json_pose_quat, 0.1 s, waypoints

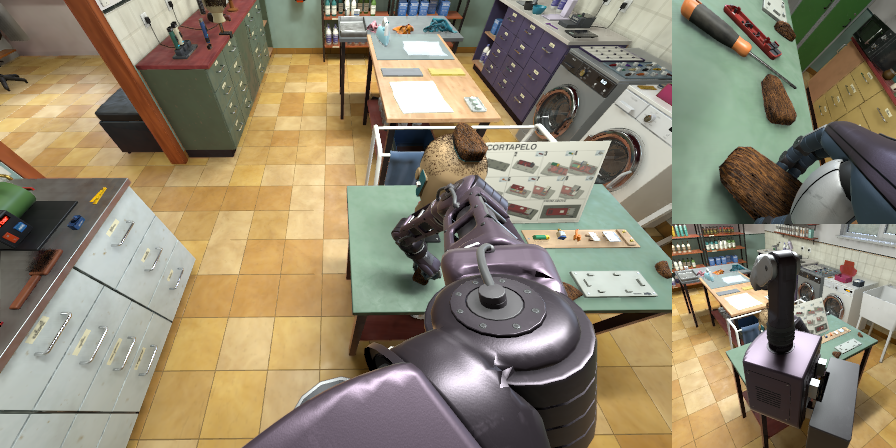R 253 -488 904, 1 1 -100, -88 -47 -1, 35, tips 13 15 104, 20 61 105, 6 63 105, -8 34 51, -17 33 46. Base. Head -35 53. Camera 112 -46 1650, 50 -34 -80, -57 -82 0
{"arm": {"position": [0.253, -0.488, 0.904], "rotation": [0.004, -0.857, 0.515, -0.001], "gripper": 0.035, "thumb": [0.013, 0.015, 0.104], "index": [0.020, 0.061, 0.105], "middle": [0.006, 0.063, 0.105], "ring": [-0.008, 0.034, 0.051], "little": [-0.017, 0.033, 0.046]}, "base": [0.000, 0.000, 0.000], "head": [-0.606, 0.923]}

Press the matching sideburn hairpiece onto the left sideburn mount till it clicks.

{"arm": {"position": [0.252, -0.487, 0.916], "rotation": [0.004, -0.857, 0.515, 0.000], "gripper": 0.021, "thumb": [0.015, 0.038, 0.099], "index": [0.019, 0.051, 0.103], "middle": [0.005, 0.053, 0.102], "ring": [-0.008, 0.034, 0.049], "little": [-0.018, 0.035, 0.043]}, "head": [-0.599, 0.920]}
